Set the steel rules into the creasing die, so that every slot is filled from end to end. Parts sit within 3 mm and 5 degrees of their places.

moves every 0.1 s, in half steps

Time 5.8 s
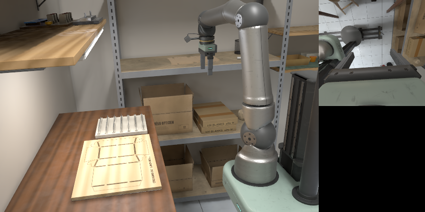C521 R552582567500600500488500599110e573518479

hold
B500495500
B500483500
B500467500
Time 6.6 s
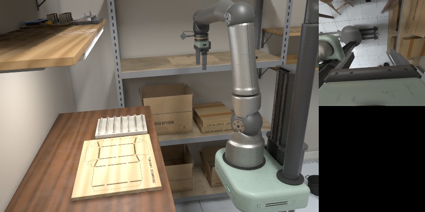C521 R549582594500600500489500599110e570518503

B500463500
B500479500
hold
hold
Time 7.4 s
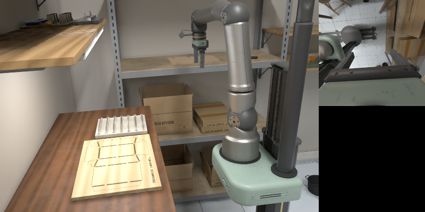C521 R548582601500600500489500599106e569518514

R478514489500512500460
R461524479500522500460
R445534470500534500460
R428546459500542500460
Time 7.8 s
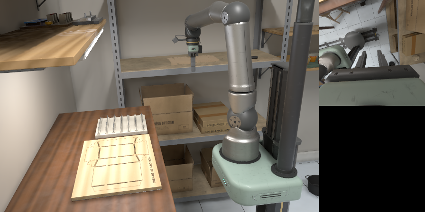C521 R538589596500600500510500599023e569517512

R417552454500548500484
R414554451500552500500
R414556451500554500500
R414554451500552500500
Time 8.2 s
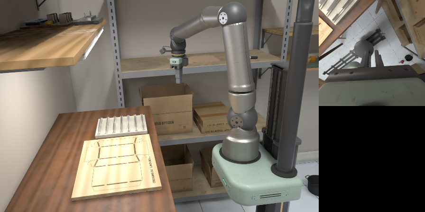C521 R519601585501600500548499588016e566518511

R413554453499552502500
R414556454499554502500
R416556453500552500500
R414554451502552501500
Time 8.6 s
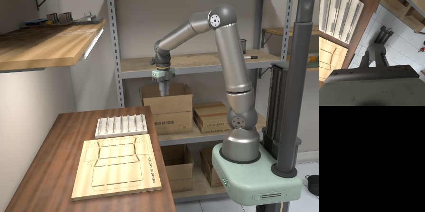C521 R500613574501600500578499563016e557519513

R414554451502552501500
R414554451499552502500
R416554455499552502500
R429548462500544500500
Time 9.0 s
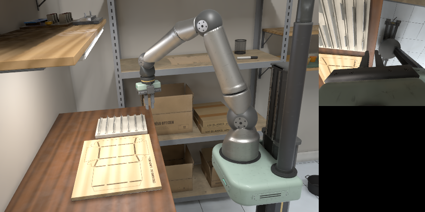C521 R481625564501600500596499528016e545523514

R444538468500534500500
R465526479499522502500
R478518489500514503500
R491514496
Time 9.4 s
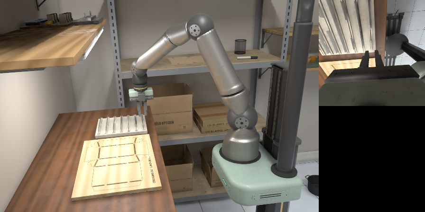C521 R474631559500600500599500513016e537526513

R498516499500502500500
R500514500
R500510500
hold
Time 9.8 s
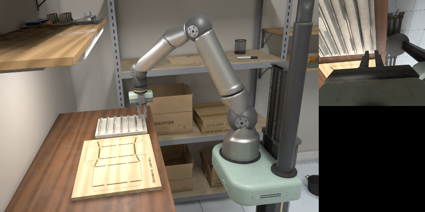C521 R474633559500600500599500512016e536527514

hold
R500500500
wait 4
R500504503
R499510504
R498518506
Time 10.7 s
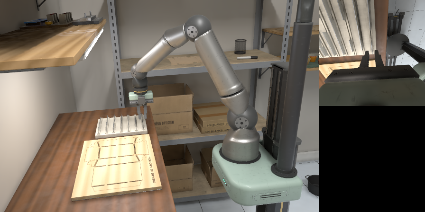C521 R474635560500600500599500512016e535527514

R500522507
R501524506500502500500
R500524503
R500524500
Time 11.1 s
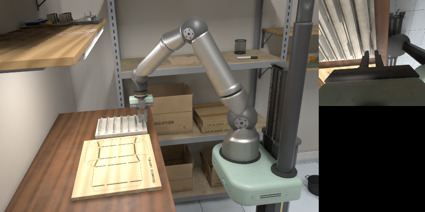C521 R474640561500600500599500511016e532529515

R500522500
R500516500
R499510502
hold
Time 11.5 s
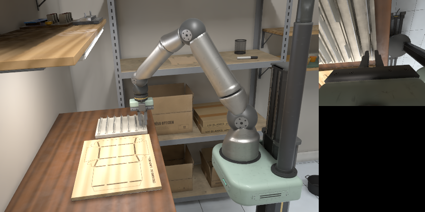C521 R474644561500600500599500511016e530530516

hold
R501498498500500500484
hold
R500500500
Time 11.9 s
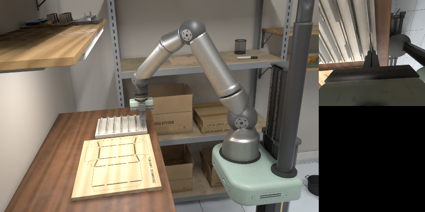C521 R474643561500600500599500512001e530530516

hold
hold
hold
R500486500
R500472497
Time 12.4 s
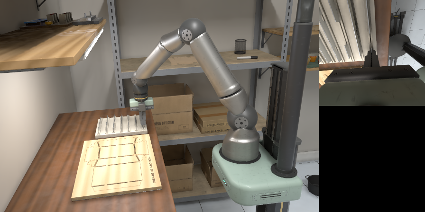C521 R474642561500600500599500511001e531529516

R497466490
R493468475500504500500
R484476444500510500500
R478484412500516500500
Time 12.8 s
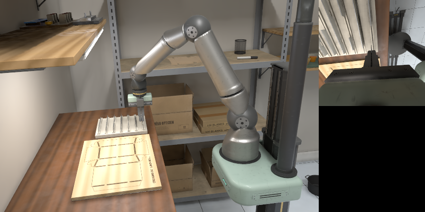C521 R472636555500600500600500508001e535527512

R474496394500518500500
R474508394500518500500
R478518422500514500500
R486522452500508500500
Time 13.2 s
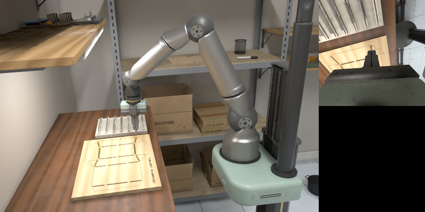C521 R467637533500600501600500495001e535526504

R495520479498504499500
R499516494
R500512500
R500510500
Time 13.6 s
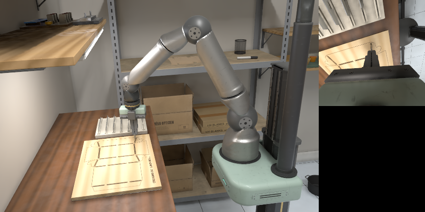C521 R467641530500600500600500493001e533527503

hold
hold
hold
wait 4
R498502499
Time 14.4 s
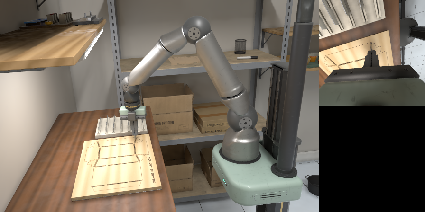C521 R467641530500600500600500493001e532527503

R498506499501500498500
R498510499
R500512500
R500512500
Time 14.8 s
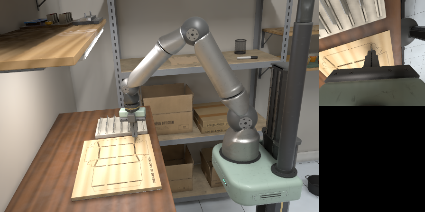C521 R467643530501600500600499493001e531528503

R500510500
R500510500
R500512500
R500512500
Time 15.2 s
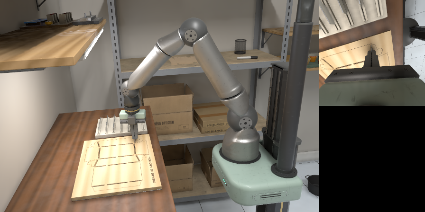C521 R466646530501600500600499494001e529529503

R500510500
R500508500
hold
hold
R500502500502500501515
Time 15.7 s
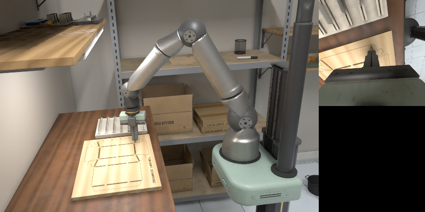C521 R466647530501600500600499494001e529529503

hold
hold
hold
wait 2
R500478500
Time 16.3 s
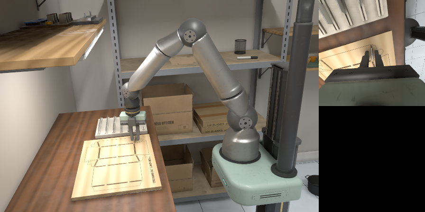C521 R466647530501600501600500494016e529529503

R500458503
R497454510500498500500
R492458524498496499500
R480466560498490499500
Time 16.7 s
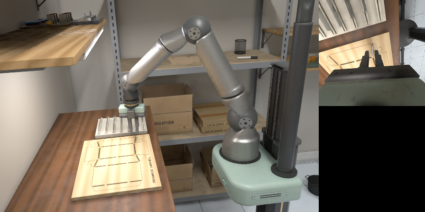C521 R466638533501600501600499495016e533527503

R471476593500484500500
R465492611499482502500
R465500611499482502500
R474504585500488500500
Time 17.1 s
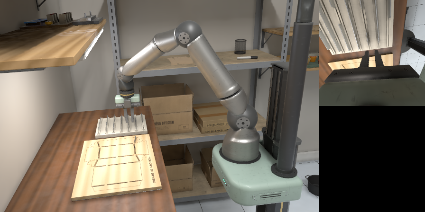C521 R458635555500600500600500508016e525532513

R483506550502492501500
R493510520
R498514506
R500514500500500500500
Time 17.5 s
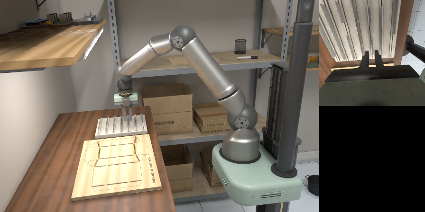C521 R456637562500600500599500512016e522536517

R500510500
R500506500
hold
hold
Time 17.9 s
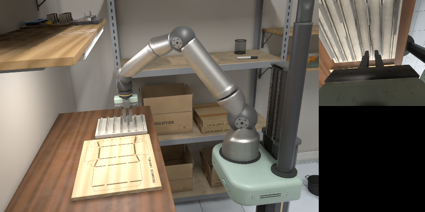C521 R456639562500600500599500512016e521536517

R498512499
R500524497
R500522497500502500500
R500514500
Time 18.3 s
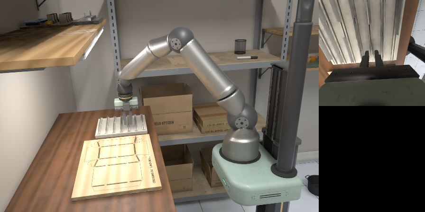C521 R456642562500600500599500511016e520537517

hold
hold
R500500500500500500484
hold
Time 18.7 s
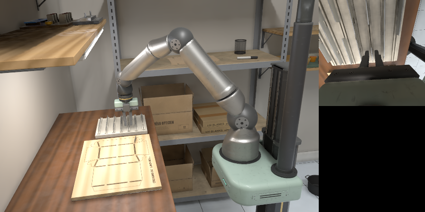C521 R456643562500600500599500511012e519537518

hold
hold
hold
hold
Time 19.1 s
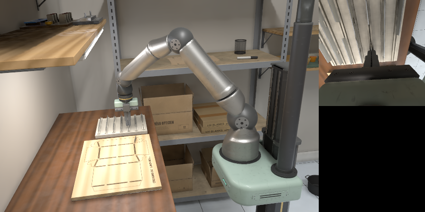C521 R456643562500600500599500511001e519537518

R500486500
R498470499
R496464495
R493468490500498500500
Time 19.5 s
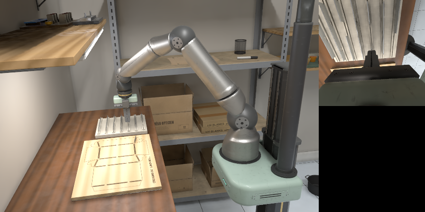C521 R455637561500600500599500511001e521536517

R482476477500494500500
R470484463500492500500
R453492446500490500500
R443498433500488500500
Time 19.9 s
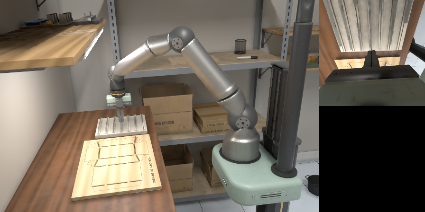C521 R447634551500600500598500518001e520536513

R437502426500488500500
R439500425500488500500
R439500425500486500500
R439502428500486500500
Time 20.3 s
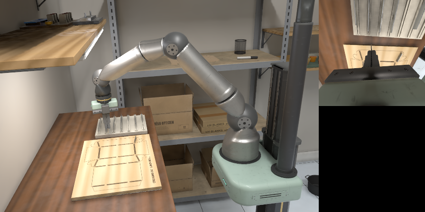C521 R434634534500600500596500528001e514540508

R451508439500490500500
R461514451499492502500
R474522468499494502500
R484530481500496500500
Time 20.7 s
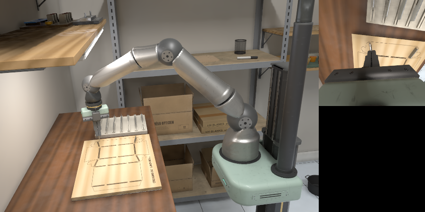C521 R426638525500600500594500533001e508545504

R492524491e491510506
R498514499
R500508503
R500508500
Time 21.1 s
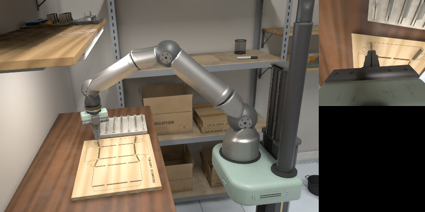C521 R426642524500600500594500533001e506547505

R500506500
R500504500
R500502500
R500502500
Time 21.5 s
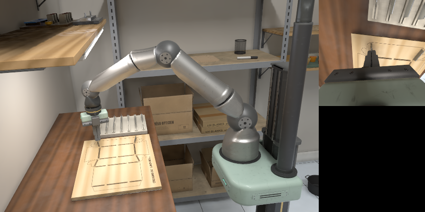C521 R426642524500600500594500533001e506547505

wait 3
R500502500
R500504500499500502500
R500504500
R500504500
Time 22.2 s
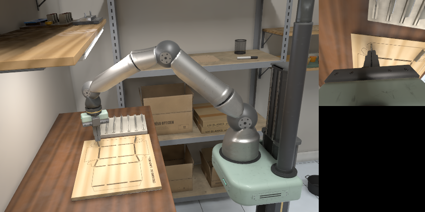C521 R426643524499600500594501533001e506547505

R500506500
R500510500
R500510500
R500512500
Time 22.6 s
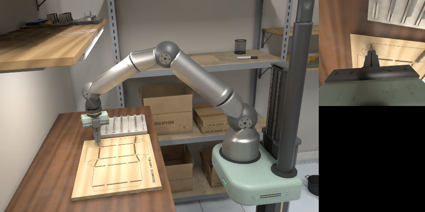C521 R426645524499600500594501533001e506548505

R500512500
R500512500
hold
hold
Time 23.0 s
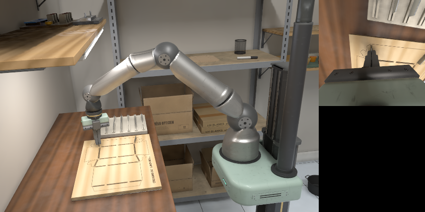C521 R426647524499600500594501533001e505549505

R500502500500500500515
hold
hold
hold
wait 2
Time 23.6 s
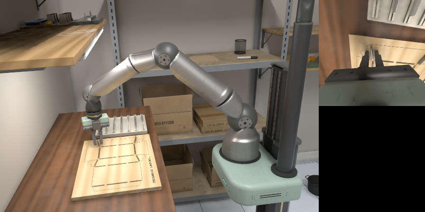C521 R426647524499600500594501533016e505549505

R500480500
R500460503
R501452506
R499458512500502500500
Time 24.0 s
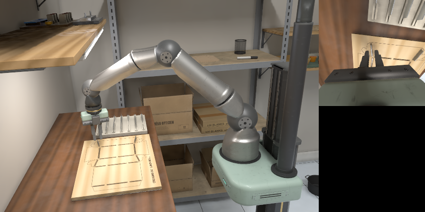C521 R426640525499600500594501533016e507546505

R494466528500504500500
R493476547500506500500
R492490568500510500500
R490498584500512500500
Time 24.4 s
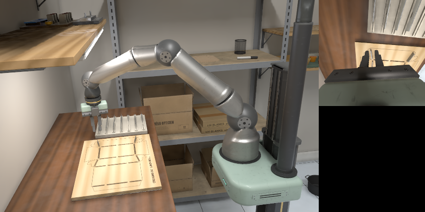C521 R424635535499600500596501529016e506547509

R487500592500512500500
R487500592500514500500
R487502592500514500500
R488502590501512498500
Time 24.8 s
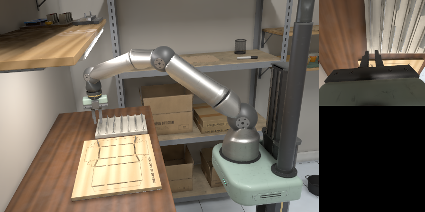C521 R421635555499600500598501519016e502556519

R490502577501510498500
R493502560500508500500
R495504541500506500500
R495508524500504500500
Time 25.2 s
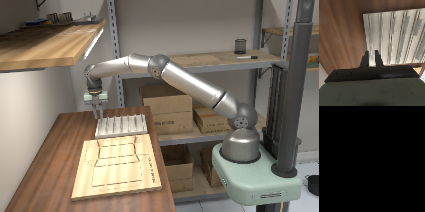C521 R419635569500600500599500512016e498565528

R497510510
R500512503
R501512498
R500512497
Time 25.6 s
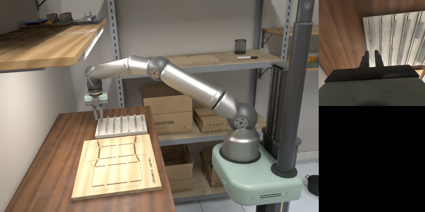C521 R419638570500600500599500511016e498566528

R498506499
hold
hold
R500512500
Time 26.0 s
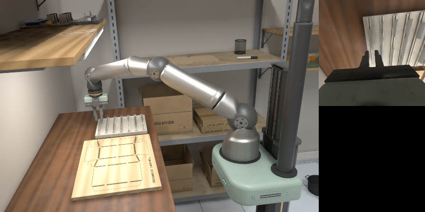C521 R419639570500600500599500512016e497566528

R498524499
R498524499
R498516499
hold
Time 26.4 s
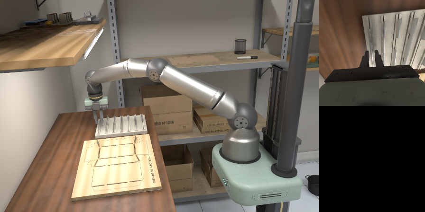C521 R418643570500600500599500512016e497568528

hold
R502500501500500500484
hold
R500500500
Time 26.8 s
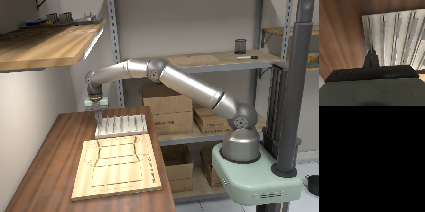C521 R418643570500600500599500512001e497568528

hold
hold
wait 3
R500500497
hold
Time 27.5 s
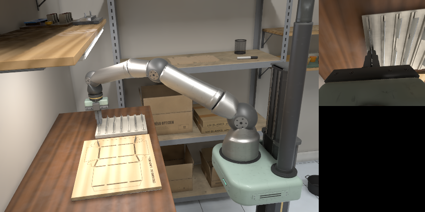C521 R418643570500600500599500512002e497568528

hold
hold
R499484502
R500470500
